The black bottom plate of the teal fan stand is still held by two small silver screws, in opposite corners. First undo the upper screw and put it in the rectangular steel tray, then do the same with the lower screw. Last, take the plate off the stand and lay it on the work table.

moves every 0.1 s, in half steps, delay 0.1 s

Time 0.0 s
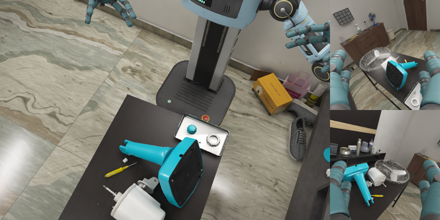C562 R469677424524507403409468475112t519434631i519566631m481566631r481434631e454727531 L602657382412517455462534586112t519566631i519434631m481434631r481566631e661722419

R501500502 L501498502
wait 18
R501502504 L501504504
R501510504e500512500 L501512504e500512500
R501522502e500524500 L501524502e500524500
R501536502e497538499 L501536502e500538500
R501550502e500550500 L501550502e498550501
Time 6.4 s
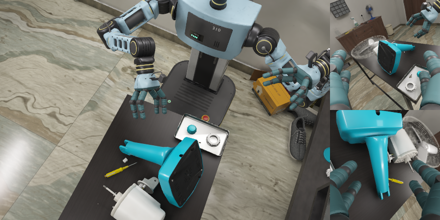C562 R501737373513558420429449452082t519450631i519549631m481549631r481451631e458749472 L602707382413517455462534586112t519566631i519434631m481434631r481566631e661771419

R534508454511498513500
R520504478
hold
R502500499501500502500
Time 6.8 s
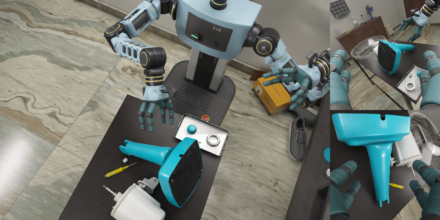C562 R507738365509564424433448447083t519450631i519549631m481549631r481451631e467743463 L602707382412517455462534586112t519566631i519434631m481434631r481566631e661771419

hold
L501498502
hold
hold
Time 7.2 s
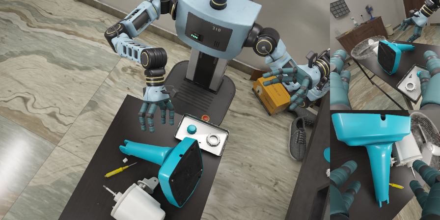C562 R507739365509565424433448447083t519450631i519549631m481549631r481451631e467743462 L602706382412517455462534586112t519566631i519434631m481434631r481566631e661771419

hold
R499498504
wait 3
R501516491
R504536475
R507562455500498500500
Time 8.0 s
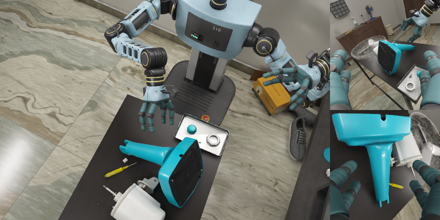C562 R507739365509565424433448447083t519450631i519549631m481549631r481451631e467743462 L602706382412517455462534586112t519566631i519434631m481434631r481566631e661771419

R511580441e531534480
R513588429500496500500e541536477
R514588427
R511576430
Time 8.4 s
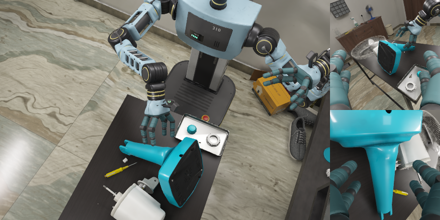C562 R508750356510565425434448446083t519450631i519549631m481549631r481451631e471747459 L602706382412517455462534586112t519566631i519434631m481434631r481566631e661771419

R508562440
R506548451
R504536464
R503522478
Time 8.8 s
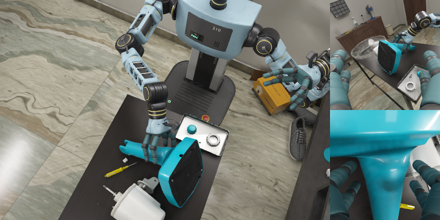C562 R510761346510565425434448446083t519450631i519549631m481549631r481451631e479750455 L602706382412517455462534586112t519566631i519434631m481434631r481566631e661771419

hold
hold
hold
hold
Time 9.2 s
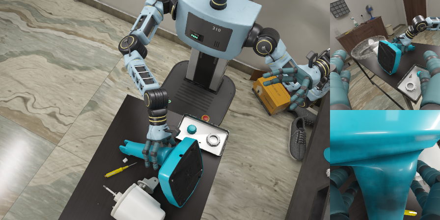C562 R510764343510565425434448446083t519450631i519549631m481549631r481451631e481750454 L602706382412517455462534586112t519566631i519434631m481434631r481566631e661771419

Rt500505500i500496500m500496500r500504500
hold
Rt500505500i500496500m500496500r500504500
Rt500505495i500496497m500496497r500504497
Rt500505493i500496496m500496496r500504496
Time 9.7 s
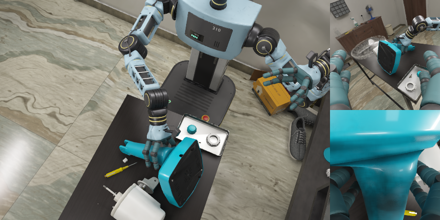C562 R510764343510565425434448446074t519456631i519546631m481546631r481454631e481750454 L602706382412517455462534586112t519566631i519434631m481434631r481566631e661771419

Rt500505491i500494491m500494491r500506491
Rt500505492i500495491m500495491r500505491
Rt500506493i500495492m500495492r500505492
Rt500502498i500494493m500494493r500506493
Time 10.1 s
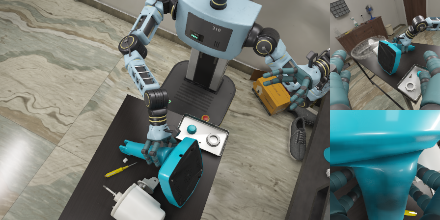C562 R510764343510565425434448446061t519462621i519539623m481539623r481461623e481750454 L602706382412517455462534586112t519566631i519434631m481434631r481566631e661771419

Rt500498502i500500501m500493494r500507494
Rm500493494r500507494
Rm500496497r500499500
Rt500512496i500483494m500487497r500513497
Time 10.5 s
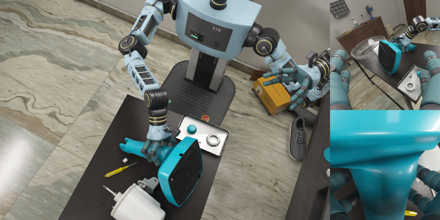C562 R510764343510565425434448446062t519461622i519539622m481533616r481466617e481750454 L602706382412517455462534586112t519566631i519434631m481434631r481566631e661771419

Rt500523491i500467485m500475490r500527489
Rt500529486i500460476m500466481r500536479
Rt500527488i500463478
Rt500525489i500464479r500533480
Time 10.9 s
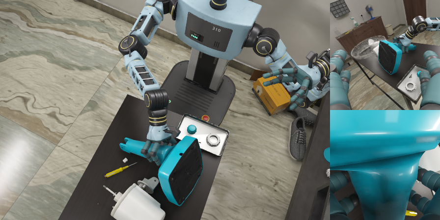C562 R510764342510565425434448446051t519466619i519533620m481531616r481469617e481750454 L602707382412517455462534586112t519566631i519434631m481434631r481566631e661771419

hold
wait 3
R499492504
hold
hold
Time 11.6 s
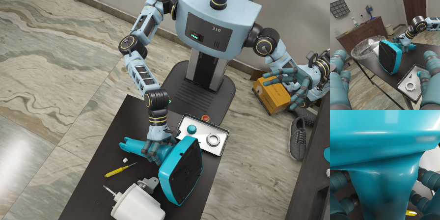C562 R510764342510565425435447446051t519466619i519533620m481531616r481469617e481750454 L602706382412517455462534586112t519566631i519434631m481434631r481566631e661771419

hold
hold
R499484504
R502474506t500524490m500467480
R509464512497506497500
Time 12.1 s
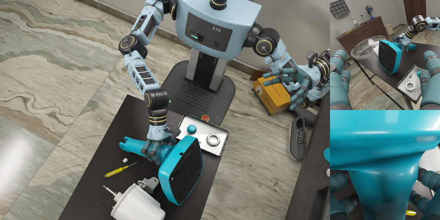C562 R510763342510565425435447446051t519466619i519533620m481531616r481469617e481749454 L602706382412517455462534586112t519566631i519434631m481434631r481566631e661771419

R514458522497514497500
R522464532499522496500
R529476540499528496500
R537486544499532498500
